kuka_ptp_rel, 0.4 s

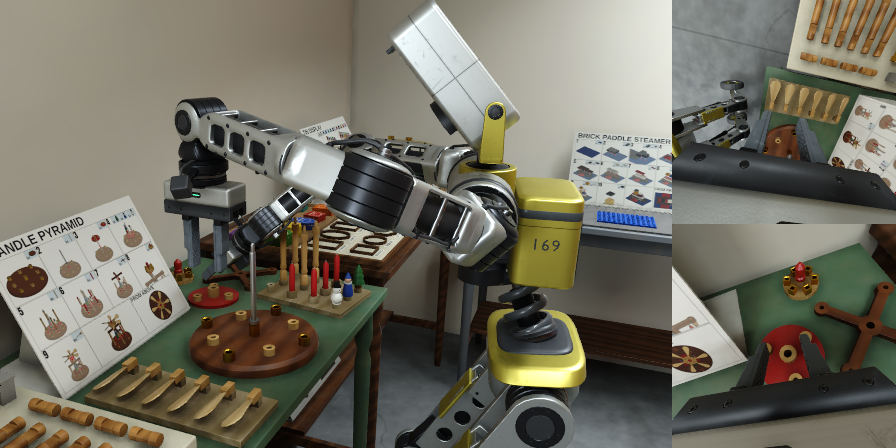R joints 94 23 -123 75 -132 51 95, 660 -186 73, 69 -18 -70, -26 -97 0, 44. L joints 133 56 -118 89 -68 99 -72, 445 341 309, 0 0 -100, 98 -18 0, 36. Torso joints 354. Base. Camera 78 1178 642, 19 -94 -29, -98 -21 2

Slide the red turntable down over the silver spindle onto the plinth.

R: PTP_REL {A1 -1.03, A2 -0.28, A3 -0.05, A4 -0.82, A5 -0.78, A6 -0.48, A7 0.46}
